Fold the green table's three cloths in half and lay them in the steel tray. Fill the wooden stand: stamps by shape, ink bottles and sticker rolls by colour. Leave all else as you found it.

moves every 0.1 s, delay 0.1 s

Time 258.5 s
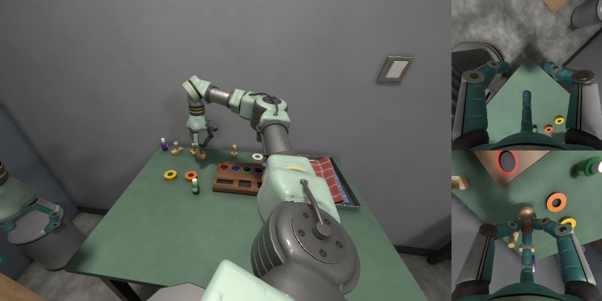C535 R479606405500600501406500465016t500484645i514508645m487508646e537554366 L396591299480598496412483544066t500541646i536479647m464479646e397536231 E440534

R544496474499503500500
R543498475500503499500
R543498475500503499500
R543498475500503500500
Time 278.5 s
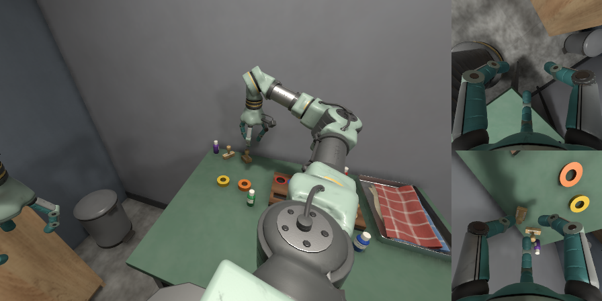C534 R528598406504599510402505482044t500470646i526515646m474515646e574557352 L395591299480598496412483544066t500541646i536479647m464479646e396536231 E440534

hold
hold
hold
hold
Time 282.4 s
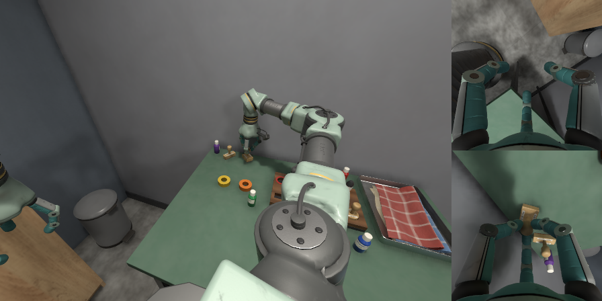C535 R528617419502600509402504483016t500484646i514508646m486508646e568559356 L395591299480598496412483544066t500541646i536479647m464479646e397536231 E440534

R508472485499495501500
R515472474499492501500
R521474463500490500500
R526480456500489500500e539496473
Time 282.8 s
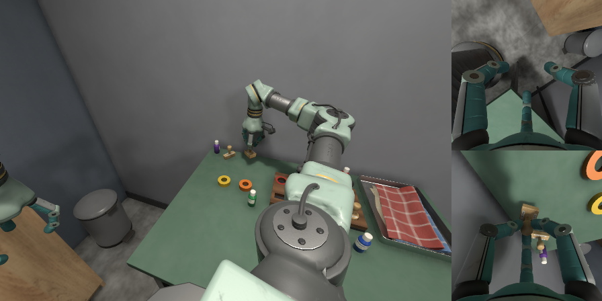C535 R532609412501600508403503475016t500484646i514508646m486508646e575557351 L395591299480598496412483544066t500541646i536479647m464479646e397536231 E440534

R528486453500488500500
R528492454500487500500
R527496455499486500500
R527498455499485500500
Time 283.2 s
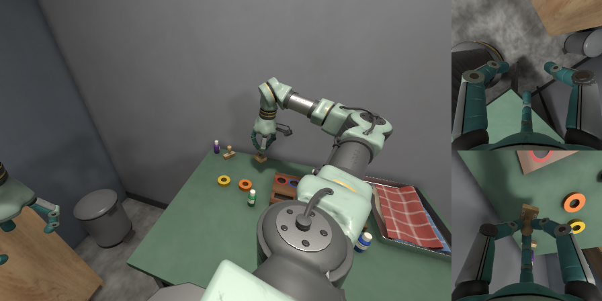C534 R541605398500600509408503461016t500484646i514508646m486508646e588556340 L395591299480598496412483544066t500541646i536479647m464479646e396536231 E440534

R527499455499485500500
R528500454500485500500e531499461
R529500455500485500500e529501460
R529500455500484500500e529502456
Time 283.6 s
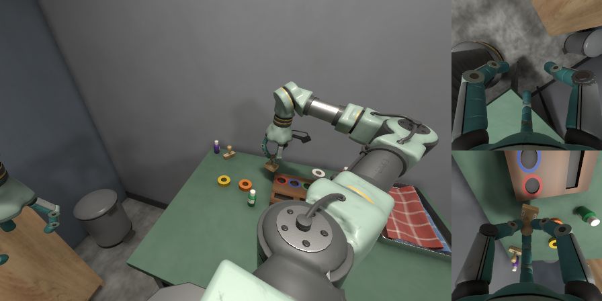C534 R550606383498600509416503446016t500484646i514508646m486508646e600555327 L395591299480598496412483544066t500541646i536479647m464479646e396536231 E440534

R530500455500484500500e526500455
R530500455499484500500e523499455
R530500456499485500500
R530501457499485500500
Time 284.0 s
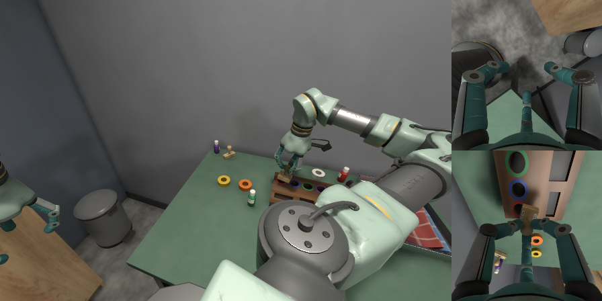C534 R559606370497600508426503433016t500484646i514508646m486508646e606555315 L395591299480598496412483544066t500541646i536479647m464479646e396536232 E440534

R530502458500486500500
R530505459500489500500
R528508462500491500500e511508454
R522511471500493500500e508525467
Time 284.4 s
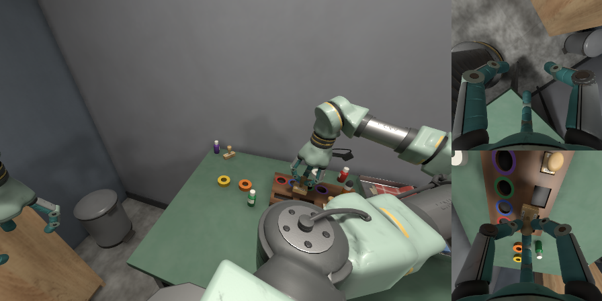C534 R569608357496600508437503422016t500484646i514508646m486508646e612554297 L395591299480598496412483544066t500541646i536479647m464479646e396536232 E440534

R514513481e503541482
R507513490e500542494
R502512496499499500500e498532502
Re499518503
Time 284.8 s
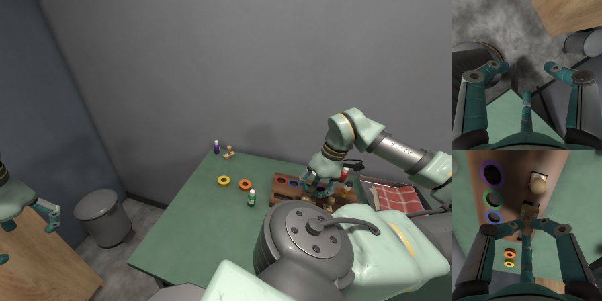C534 R573613350495600507441503419016t500484646i514508646m486508646e614568288 L395592300480598496412483544066t500541646i536479647m464479646e396536232 E440534

R500503499
hold
hold
hold
hold
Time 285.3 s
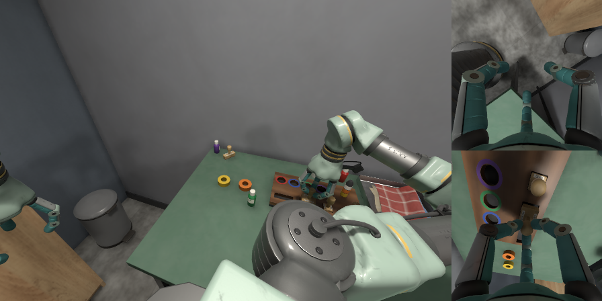C534 R573614350495600507441503419016t500484646i514508646m486508646e614569289 L395591300480598496412483544066t500541646i536479647m464479646e396536232 E440534

R501499499e499505502
R501500498501499500500e499509500
R501501498e498512501
R500502498e498511502
R500502499500500500500e498510504
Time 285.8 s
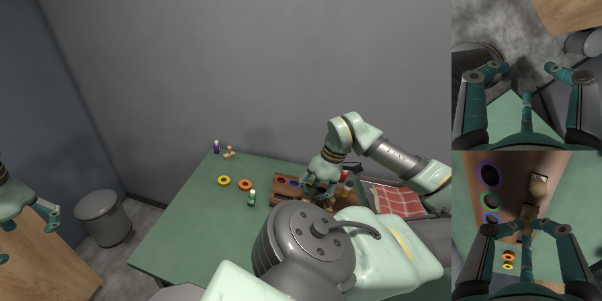C534 R574614350495600507442503419016t500484646i514508646m486508646e614572288 L395591300480598496412483544066t500541646i536479647m464479646e396536232 E440534

R500503499e498512503
R500504499m513493493e497514504
R501504499e496517504
R501505499e495523504
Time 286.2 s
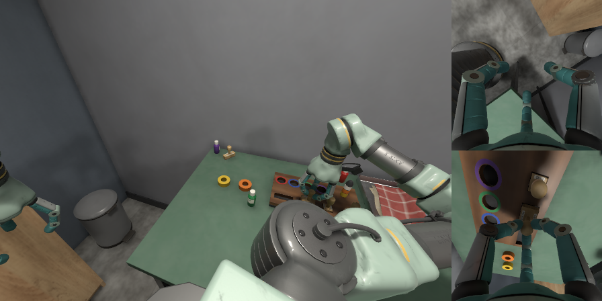C534 R573616350495600507442503419016t500484646i514508646m486508646e613577289 L395591300480598496412483544066t500541646i536479647m464479646e396536232 E440534

R501505499e493526506
R500504499e494521505
Re496511505
hold
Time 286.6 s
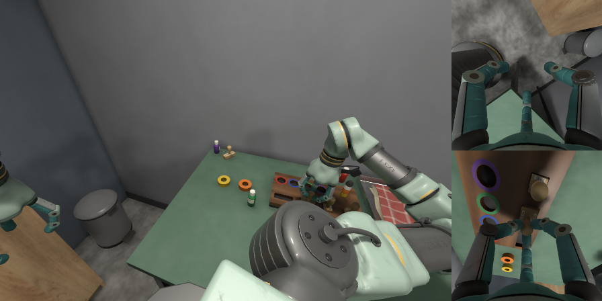C534 R574618350495600507442503419016t500484646i514508646m486508646e611584290 L395591300480598496412483544066t500541646i536479647m464479646e396536232 E440534

hold
hold
Rt500507497i491495495m510495495
Rt500502499i497498498m503498498
Rt500499500i501500500m499500500
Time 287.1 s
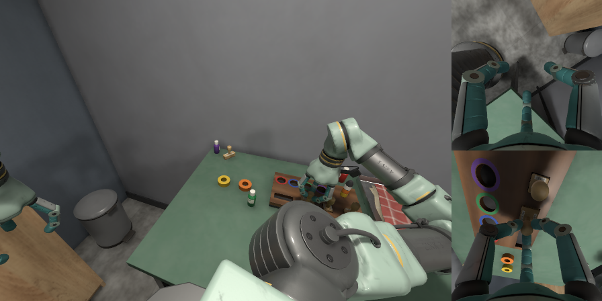C534 R574618351495600507442503419016t500484646i514508646m486508646e611584290 L395591300480598496412483544066t500541646i536479647m464479646e396536232 E440534

Rt500498500i502501500m498501500
R501498498t500497500i503502500m497502500
Rt500496500i503502500m497502500
Rt500489500i509505500m491506500
hold
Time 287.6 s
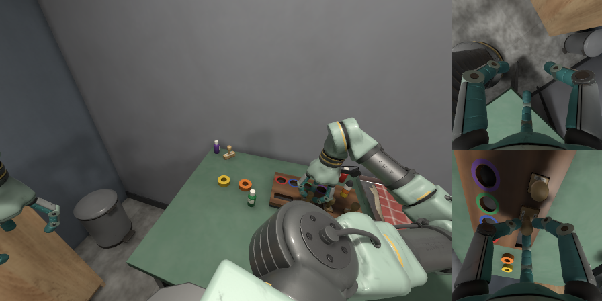C534 R574618350495600507442503419023t500481646i517510646m483510646e611584290 L395591300480598496412483544066t500541646i536479647m464479646e396536232 E440534

Rm493504500
Rt500497500
Ri502501501
hold
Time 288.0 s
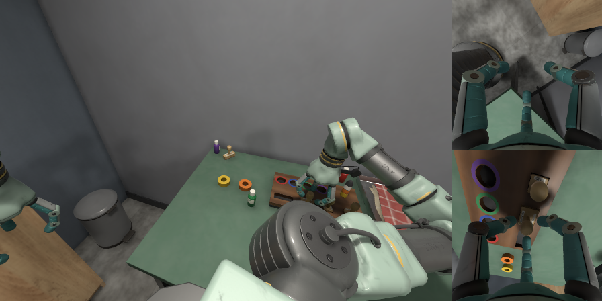C534 R574618350495600507442503419042t500471646i525514646m475515646e611584290 L395591300480598496412483544066t500541646i536479647m464479646e396536232 E440534

hold
Rt500500501
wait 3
R500496499
R500492499
R500487499e503485503
R500483499
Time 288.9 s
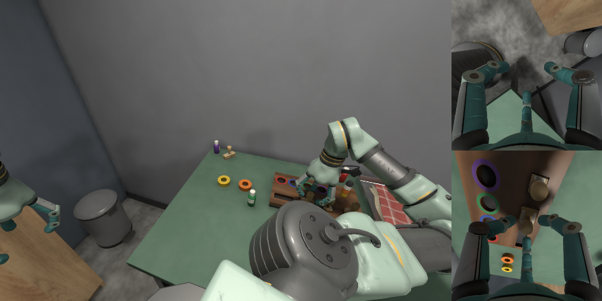C534 R574617350495600507442503419044t500470647i526515647m474515646e611584290 L395591300480598496412483544066t500541646i536479647m464479646e396536232 E440534

R500480499
R500479499
R499481500500502500500
R497485502500505500500e501488508
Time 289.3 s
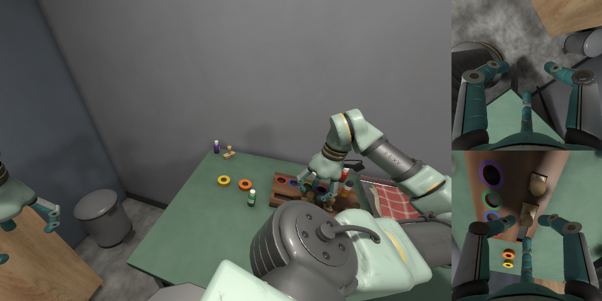C534 R574612350495600507442503419044t500470647i526515647m474515646e612578291 L395591300480598496412483544066t500541646i536479647m464479646e396536232 E440534

R493488507500508500500e499489514
R488488512500510500500e498489520
R482488519501510500500e494489530
R476489524500511500500e492487537
